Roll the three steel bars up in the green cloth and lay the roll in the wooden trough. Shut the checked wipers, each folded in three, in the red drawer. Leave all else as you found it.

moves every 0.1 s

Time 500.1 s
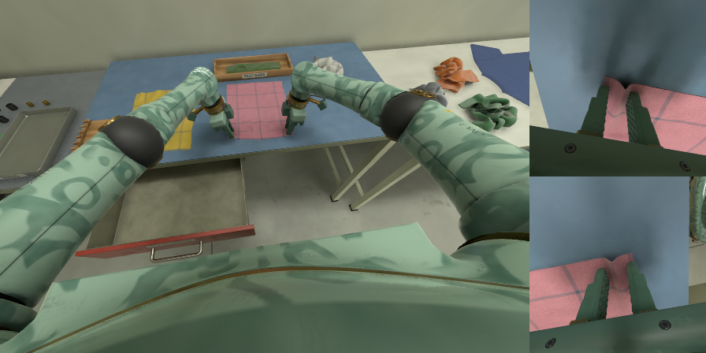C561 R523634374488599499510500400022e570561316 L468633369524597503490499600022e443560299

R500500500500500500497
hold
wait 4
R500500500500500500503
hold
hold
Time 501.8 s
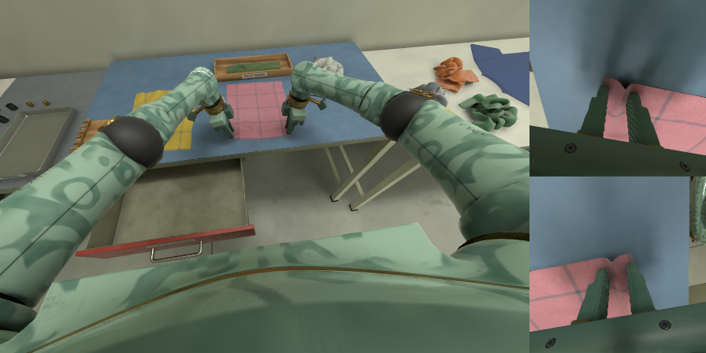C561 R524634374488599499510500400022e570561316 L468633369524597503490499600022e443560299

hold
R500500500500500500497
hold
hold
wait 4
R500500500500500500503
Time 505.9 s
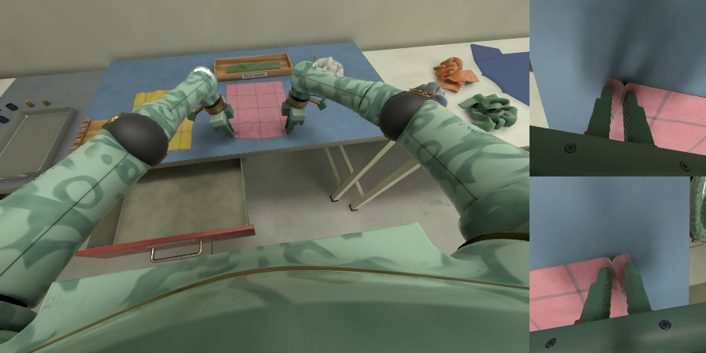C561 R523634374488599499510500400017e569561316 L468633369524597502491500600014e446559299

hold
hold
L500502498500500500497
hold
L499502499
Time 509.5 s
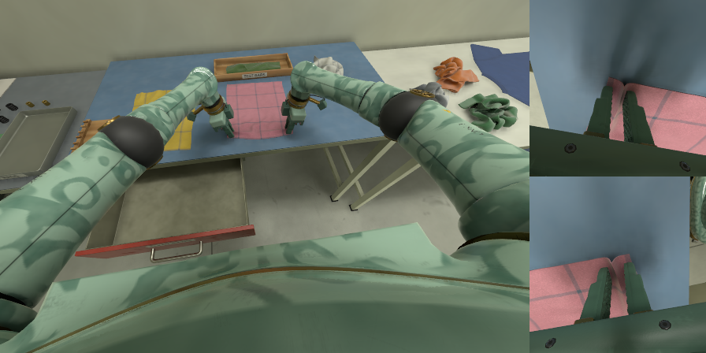C561 R523634374488599499510500400017e569561316 L468633369524597503491500600014e443560299

hold
L499502499500500500497
hold
hold
R500500500500500500495 L500502499499500500497
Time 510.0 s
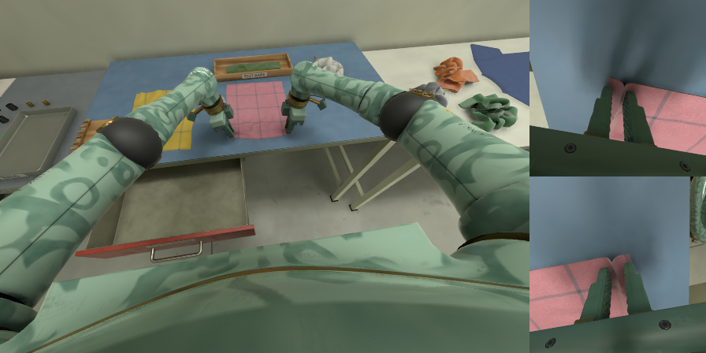C561 R523634374488599499510500400017e569561316 L468633369524597503490499600014e442560299

hold
hold
R500500500500500500497
hold
R500500500500500500504
hold
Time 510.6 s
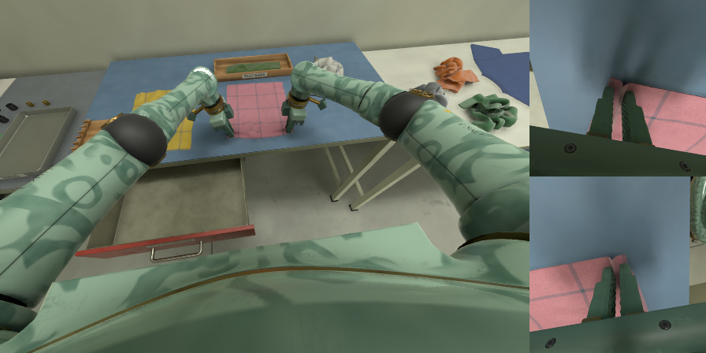C561 R523634374488599499510500400007e569561316 L468633369524597502490500600011e445559299

hold
hold
hold
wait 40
R500500500500500500497 L500502499500500500497
L500502499500500500504
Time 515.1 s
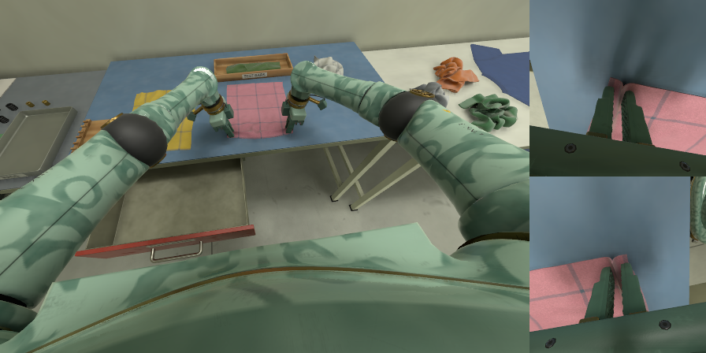C561 R523634374488599499510500400006e569561316 L468633369524597502490500600011e445559299

R500500500500500500497
L500502498
R500501500500500500505
hold
hold
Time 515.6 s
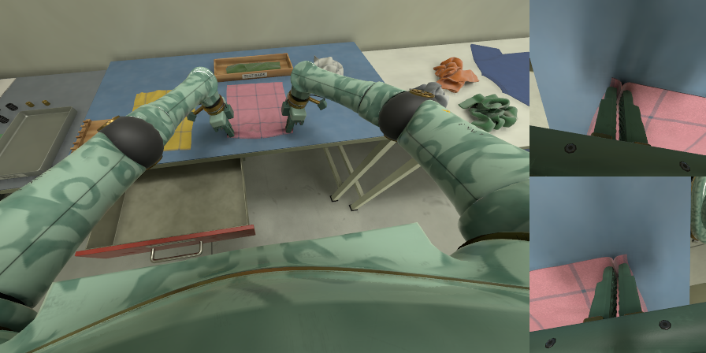C561 R523634374488599499510500400005e569561316 L468633369524597503490500600005e443560299

R500500500500500500495 L500502499500500500490
hold
hold
hold
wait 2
R500495499 L500497499
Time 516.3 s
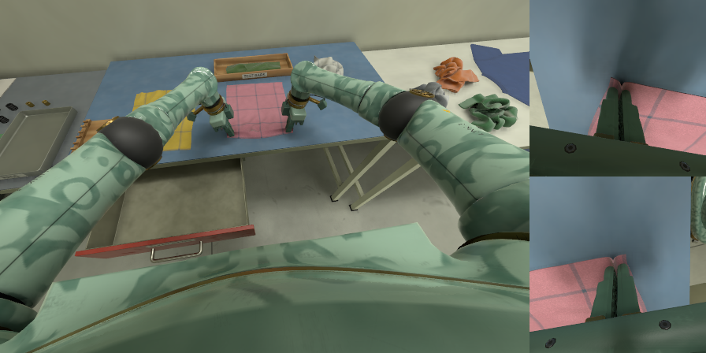C561 R523634374488599499510500400002e569561316 L468633369524597503490500600002e443560299

R500488498 L500491498
R501481497 L500484497
R500477496 L500479495
R500473495e512485502 L500474494
R499469495e512482502 L499470494
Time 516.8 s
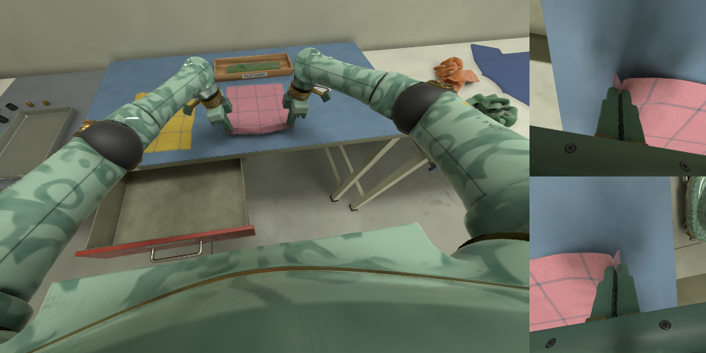C561 R523623372488599499510500400002e575556317 L468623368524597503490499600002e432562298

R499465493500499501500e513482502 L498465493499499501500
R497461491 L497461491499499502500
R497458490 L497458489e479483501
R496456489499499500500 L496456487499499502500
R495456488 L495455487499499502500
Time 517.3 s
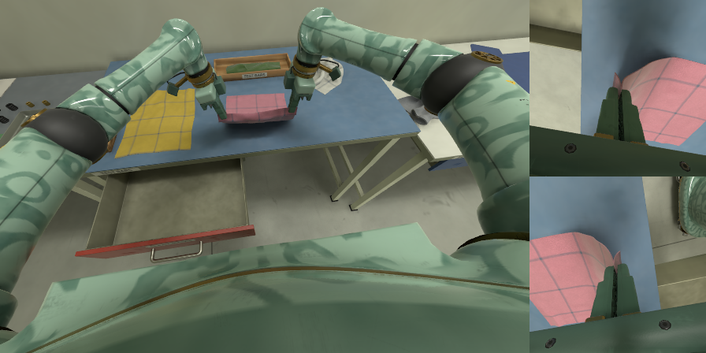C561 R522602368487599499511501401002e581545318 L466602363521598503489499599002e420554298

R495457488499499500500 L496456487499499502500
R495460488 L496459486
R495463487500499500500 L495462485499499502500
R495466485 L495465484
R495468483499499501500 L495467482499500501500
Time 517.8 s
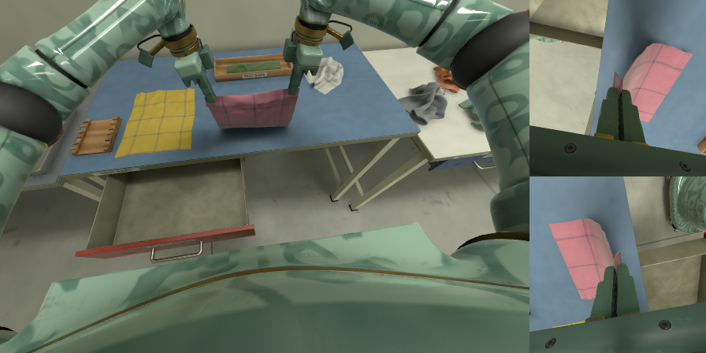C561 R519580361487599499512501401002e584533318 L464580355517598503487499599002e411543297

R495468480 L495467479499500501500
R494468477 L494466476
R493468475500499500500 L493467474499499501500
R493469475 L493468473499499501500
R494471475 L493470474
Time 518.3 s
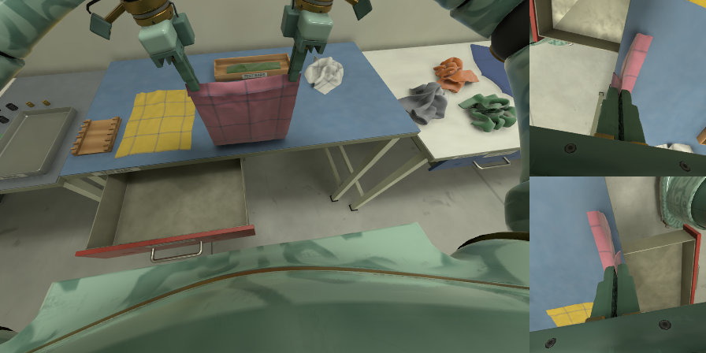C561 R516563349487599499514501401002e586522316 L460563342515599503486499599002e402531293

R494474476 L494473475499500501500
R495478479 L495477478
R496481483499499500500 L496480482499500501500
R497487488 L497486487
R498492492 L499491492
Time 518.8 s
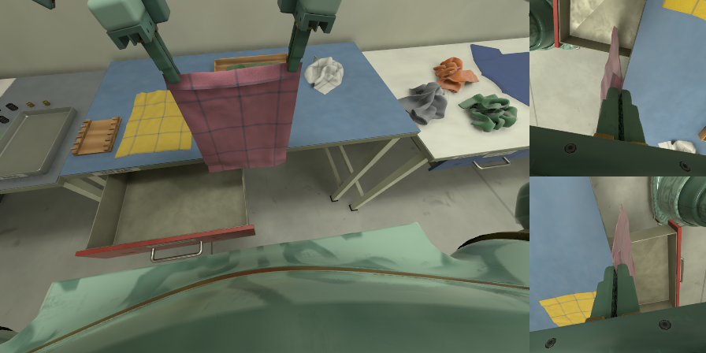C561 R513552339487599498515500401002e587513314 L457551331514599502486500599002e396521288

R499496496 L499495496500499500500
hold
L500500499
hold
hold
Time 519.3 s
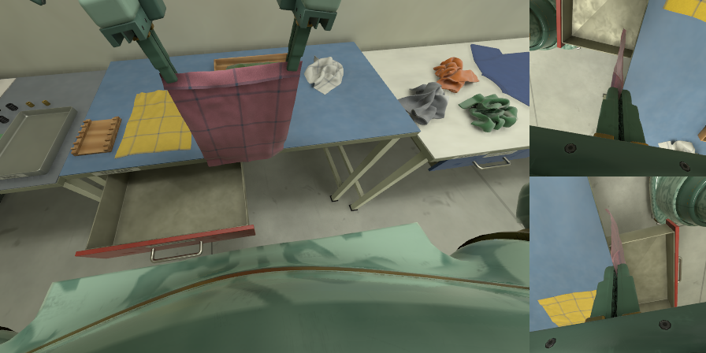C561 R513551338487599498515500401002e586513314 L457550330514599502485500599002e395520288

B500502500
B500508500
B500518500
B500527500
B501535499
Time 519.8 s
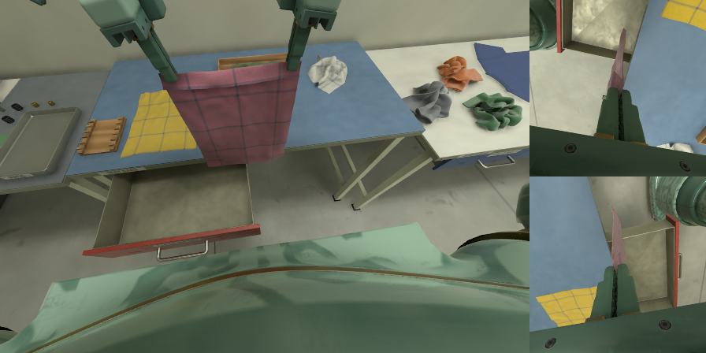C561 R513551338486599498515500401002e586513314 L457550330513599502485500599002e395520287

B501542499
B501548499
B500552499
B500555500
B500556500
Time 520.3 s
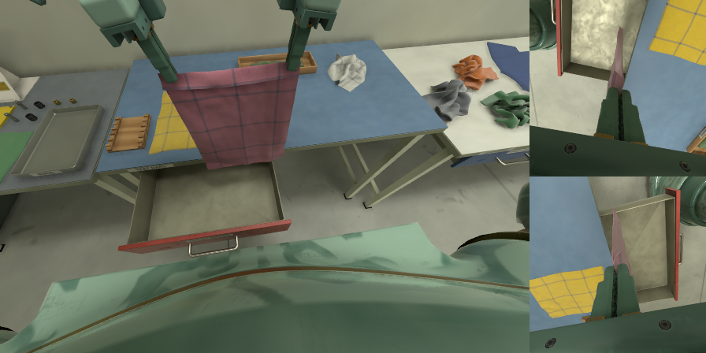C561 R513551338486599498515500401002e586513314 L457550330514599502485500599002e395520288

B501556499
B501553499
B501549500
B500544500
B500538499
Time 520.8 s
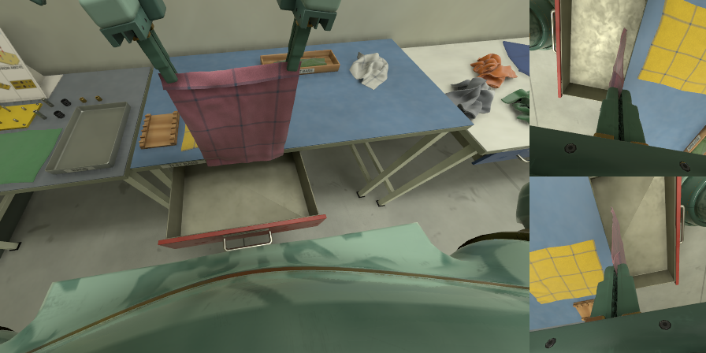C561 R513551338487599498515500401002e585513314 L457550330514599502485500599002e393520287

B500530499
B500521500
B500512500
hold
hold
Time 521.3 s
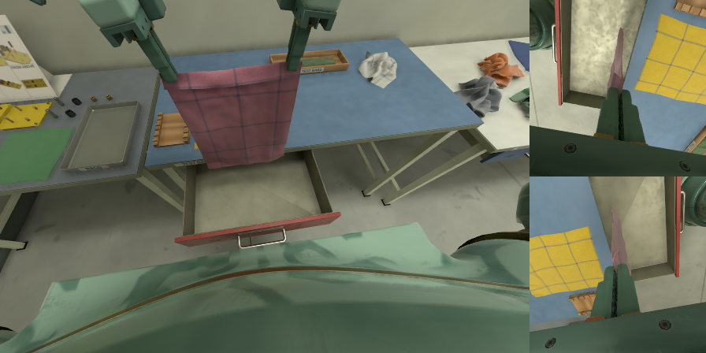C561 R513551338487599498515500401002e587513314 L457550330514599502485500599002e396520288

hold
hold
hold
hold
hold
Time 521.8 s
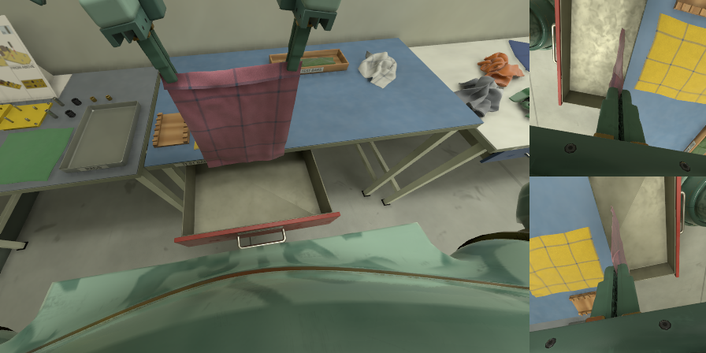C561 R513551338487599498515500401002e587513314 L457550330514599502485500599002e395520288

hold
hold
hold
hold
hold
R501507501 L501507501
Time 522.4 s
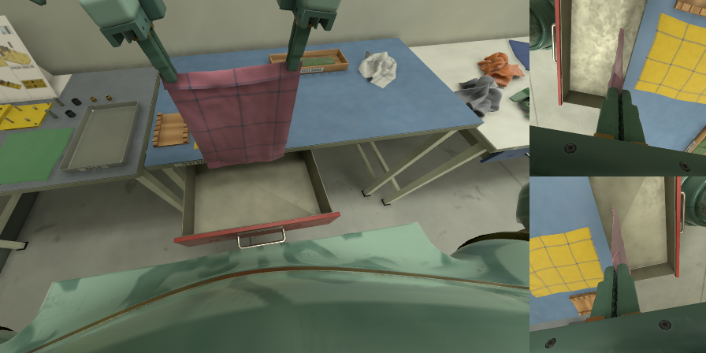C561 R513551338486599498515500401002e586513314 L457550330514599502485500599002e395520288

R501515503 L501515502
R501522504 L501522503
R501526504 L501526504
R501529504 L502529504
R502531504 L502531503
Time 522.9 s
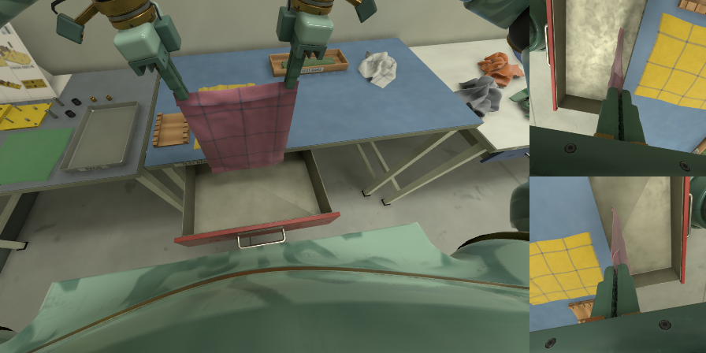C561 R513563340487599498515500401002e588521316 L458563332514599502485500599002e395529289

R502532503 L502531503
R501531503 L501530503
R501529502 L501528501
R501526501 L501526500
R501522499 L501523499e500520498
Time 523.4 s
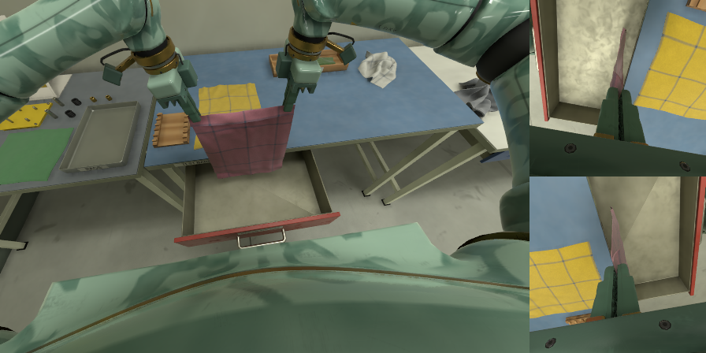C561 R514580342487599498514500401002e589532316 L459579333514599502485500599002e395540289

R500519497500499501500 L501519497
R500517495 L500517495
R501514493 L500515493
R502512490 L502512489
R502511486 L503510486
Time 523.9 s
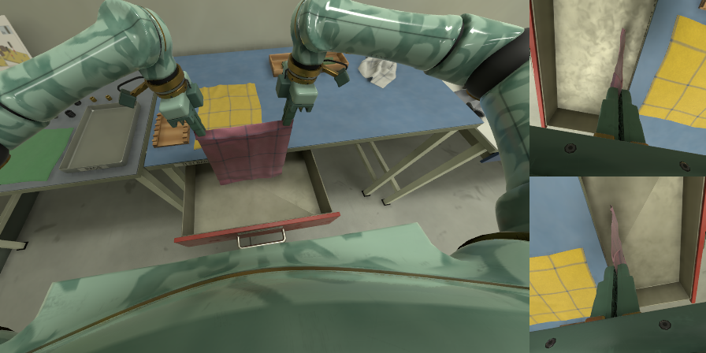C561 R515589339486599498515500401002e591537315 L459589330514599502485500599002e394547287

R503509482 L503509482
R504508479 L503509479
R503510477 L503510477
R503513477 L503512478
R504516477 L504516477
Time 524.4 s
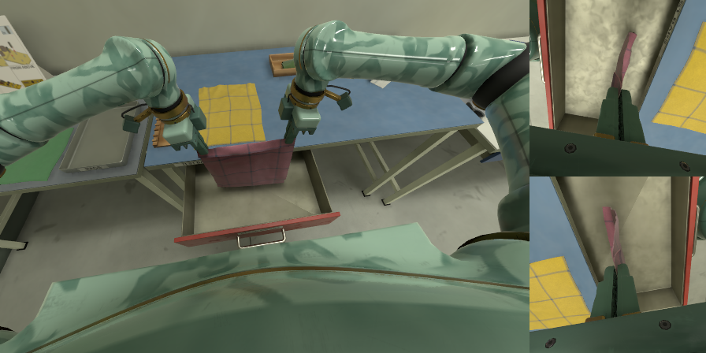C561 R516595329486599498515500401002e595541313 L460594321514599503485499599002e391550283

R504519476 L504519475
R504522473 L504522473
R504524472 L504524472e496520488
R504524474 L504524474
R504523475 L504523475
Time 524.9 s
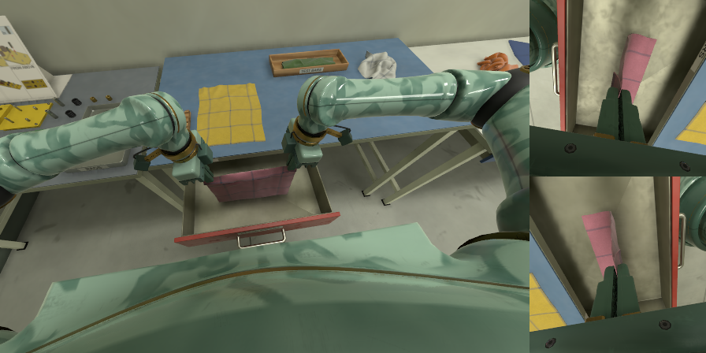C561 R519608314486599498515500401002e598548310 L463608305514599502485500599002e389560278

R504520478 L504520478
R503517481 L503517481
R502513486 L502513486
R501508491 L501508491
R501504496 L501504496
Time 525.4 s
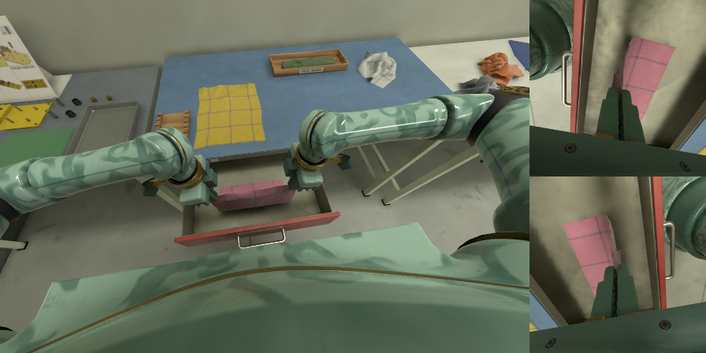C561 R520616305486599498515500401002e600554308 L464616297513599502485500599002e388566274

hold
L500499500
hold
hold
hold
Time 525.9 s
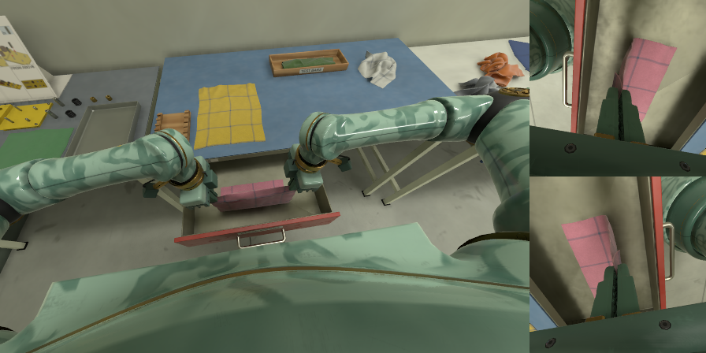C561 R520617305486599498515500401002e600554308 L464616296513599502485500599002e388566274

hold
hold
hold
R499502502 L500502502
R499505505 L499506505
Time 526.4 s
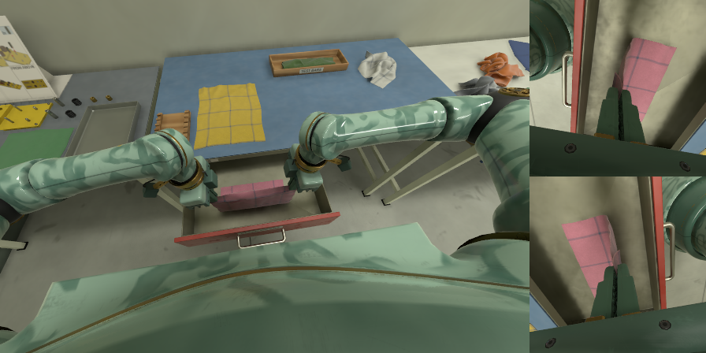C561 R520617305486599498515500401002e599554308 L464617297513599502485500599002e388566274

R499508508 L498508508
R498510511 L498510510
R498513514 L498513513
R498515517 L498516517
R497519521 L497519521
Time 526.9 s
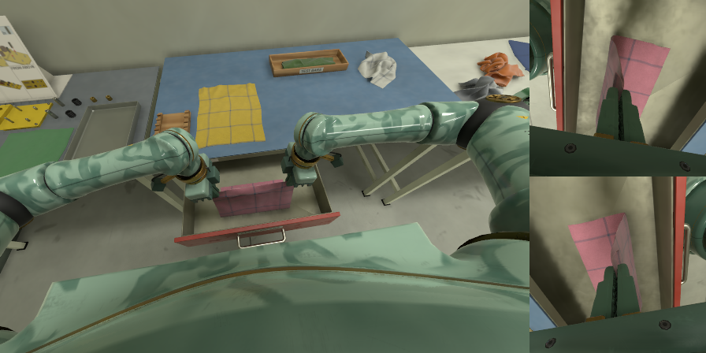C561 R519624312486599497515500401002e598558308 L463623304513599502485500599002e390569273

R496522525 L496523524
R495525528 L496525527
R495526529 L495526529
R496526529501500500500 L496526530
R496524529 L496525528
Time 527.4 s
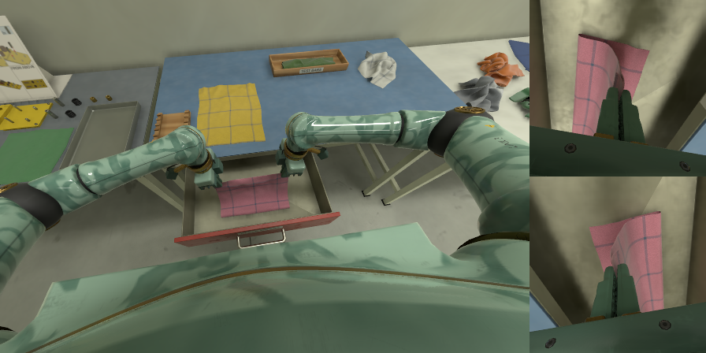C561 R517638327487599497515499401002e591565308 L461637318514599501485501599002e396575275

R496522525 L496522525
R497519521 L496518521
R498513516 L498513515
R498507510 L499508510
R499503504 L499504505
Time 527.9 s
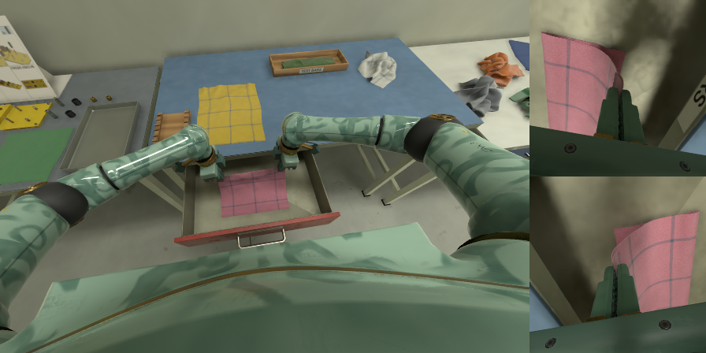C561 R515647337486599498515500401002e584569309 L459647329514599502485500599002e402578277

hold
hold
R500500499
hold
hold
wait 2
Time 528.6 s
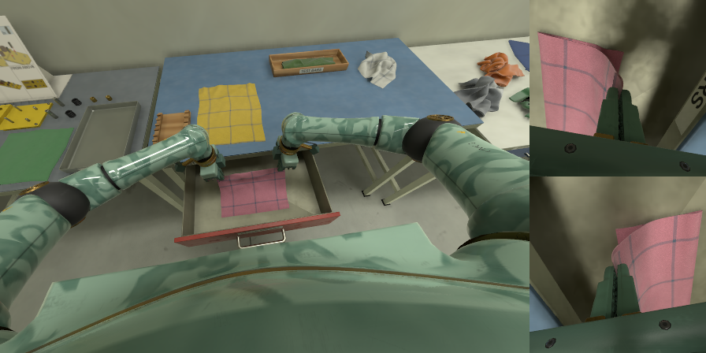C561 R515648338486599498515500401002e584569309 L459647329514599502485500599002e402579277

R500498500 L500498500
R500494503 L500494503
R499490506 L499490506
R499489507 L499489507
R499491506 L499491506
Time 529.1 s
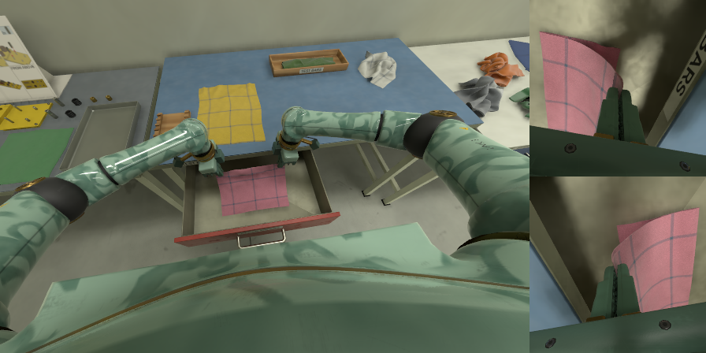C561 R515644340486599498515500401002e584567310 L459643332514599502485500599002e402577278

R500499503 L500499503
R500508500 L500508499
R500515497 L500515496
R500518495 L501518496
R501517494 L501517494
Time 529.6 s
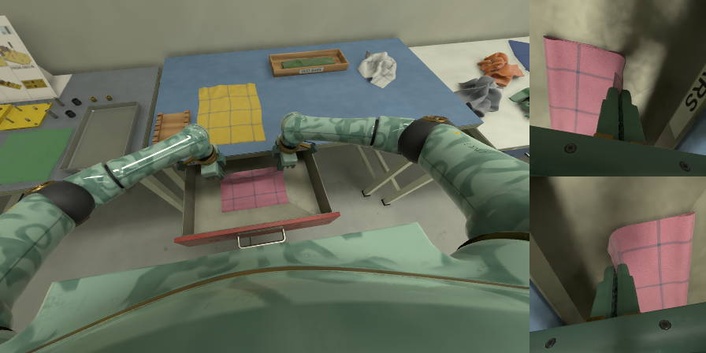C561 R515650339486599498515500401002e583570309 L459650331514599502485500599002e404579278

R502514493499500500500 L501515492499500499500
R502511490496500499500 L501512490497500499500
R502510486494500499500 L502510487494500499500
R502509484492500499500 L502508485492499499500
R503508483491500499500 L503507483490500499500
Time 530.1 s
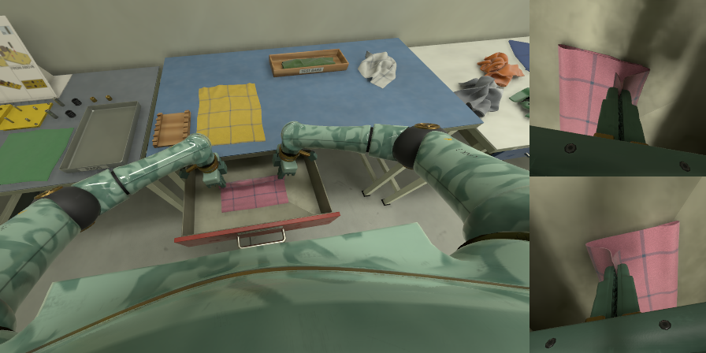C561 R516656333488598488515490402002e581573308 L460656324516598492485510598002e405582276

R503507483491500498500 L503507482490500499500
R503507483491500498500 L503507482491500499500
R502506483490500499500 L502506482491500498500
R502506482490500499500 L502505482490500498500
R503505483491500498500 L503505483491500499500
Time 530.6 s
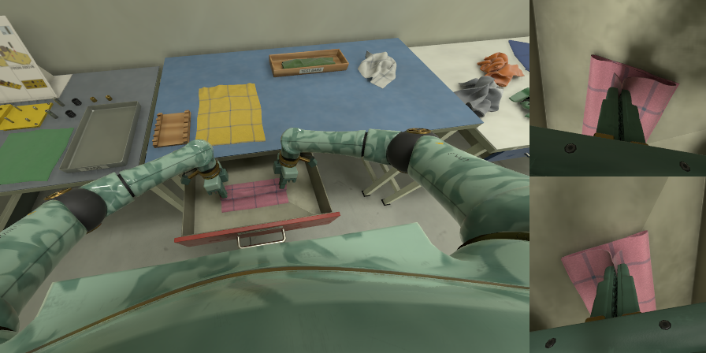C561 R517660323490595470514472405002e579576307 L461659315518595474485528595002e407584276

R503505485493499499500 L503505485493500499500
R502506488496500499500 L502505489496500499500
R501507492499500500500 L501507492499500500500
R500507495504500501500 L501508494504500501500
R501508497508500501500 L501508497508500501500
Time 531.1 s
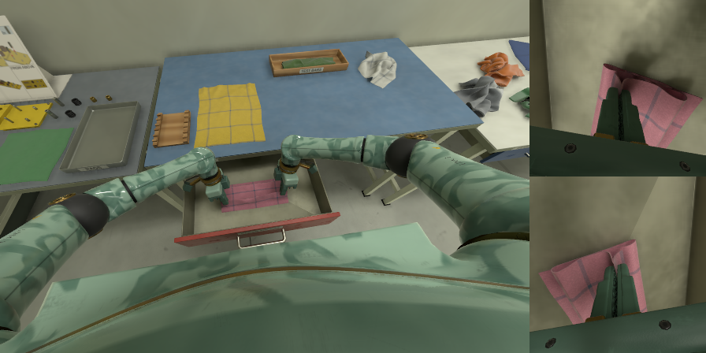C561 R518664318491595470515471405002e579578305 L462663310518595474485529595002e408586274

R501507498509500501500 L500506498508500501500
R500504499507500501500 L500505499507500501500
R500502500504500501500
hold
hold
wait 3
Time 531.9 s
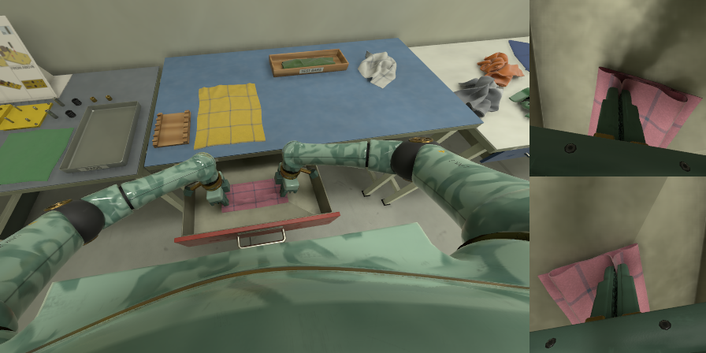C561 R518666318489597478515479403002e582579303 L462665310517597481485521597002e406587271

R500500501503500500500 L500501501504500501500
R499501503507500501500 L499501503508500501500
R499501504510500502500 L499501504510500501500
R499501505512500502500 L499501504511500502500
R499501504510500502500 L500501504510500502500
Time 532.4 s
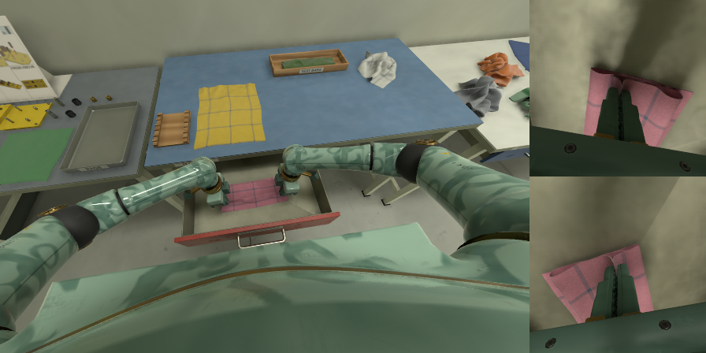C561 R518666320488599491515493401002e585580302 L462666311515599495485507599002e403588268

R499500503507500502500 L500500503508500501500
R500500502504500501500
hold
hold
R501500498500500500510 L500500499500500500510
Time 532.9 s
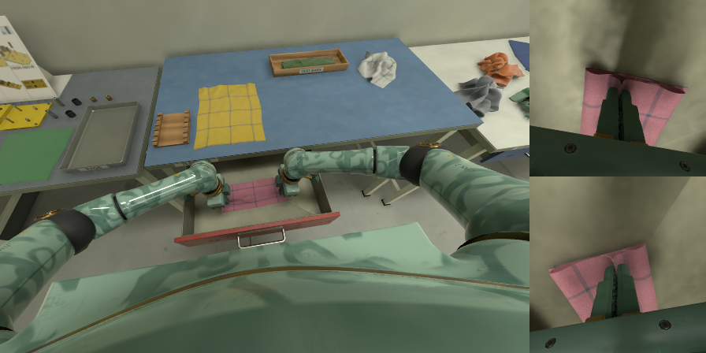C561 R517667321486599498515500401002e587580301 L462666312514599502485500599002e402588267

R501500496500500500512 L501500497500500500512
R500499496 L501500496
R500499496500500500507 L500500496500500500507
R501500496 L500500496
R501500496500500500507 L501499496500500500508
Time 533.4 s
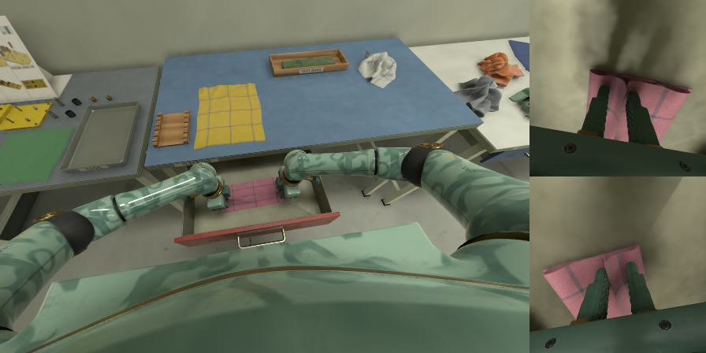C561 R518667319486599498515500401021e588580300 L462666310514599502485500599021e402588266

R500500496 L501499496
R501500496500500500508 L500500496500500500507
R501500496 L500500496
R501500497 L501500496
R500500498
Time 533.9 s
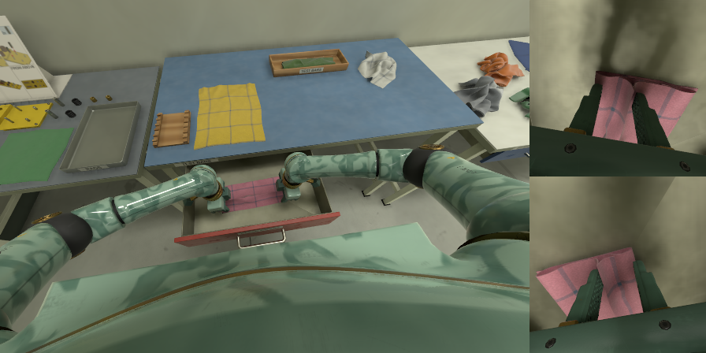C561 R518667317486599498515500401036e588580300 L463666309514599502485500599036e401589265

hold
hold
hold
R500496500500500500497 L500497500500500500497
R500494501 L500494501500500500490
R500495504500500500489 L499495504500500500489
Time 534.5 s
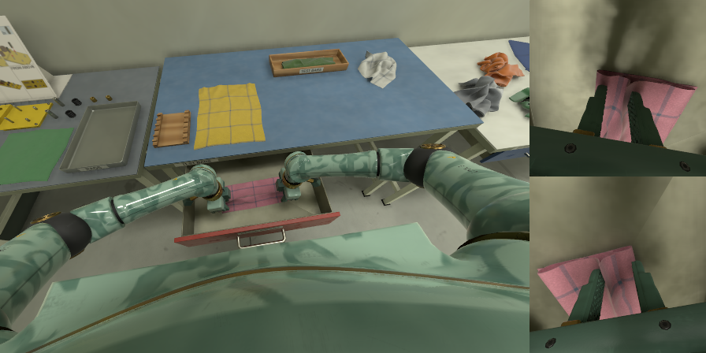C561 R518666317486599498515500401033e589580300 L463665309514599502485500599026e401588265

R499497507500500500479 L499498507500500500486
R499499507 L499499508
R499500506 L499499507
R499502504 L499502504
R500504501 L500505501
